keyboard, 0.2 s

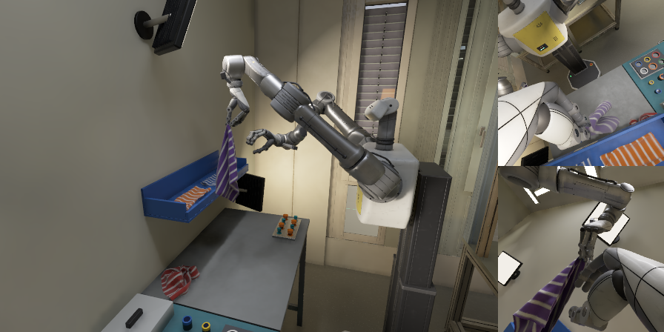R 18 266 1242, -74 47 -49, -39 -88 -26, 32, tips 15 26 134, 25 75 135, 7 76 135, -12 75 131. L -82 148 1169, -52 85 10, -83 -53 15, 0, tips 17 -44 135, 25 -56 136, 7 -53 137, -11 -51 132. Base. Camera 831, 0 28 96, 100 1 0

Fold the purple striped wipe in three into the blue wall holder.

-
